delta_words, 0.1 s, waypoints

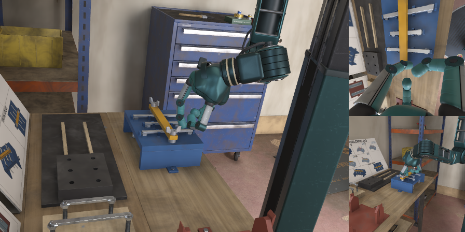R 60 337 740, -44 89 11, 86 45 -22, 14, tips 0 7 148, 17 10 112, -17 10 113. Base. Camera 442, 5 40 92, 99 -13 0

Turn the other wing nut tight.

R up 16 near 2 ccw 5 tipleft 6 open 2t500500500i500500500m500500500 B500500500
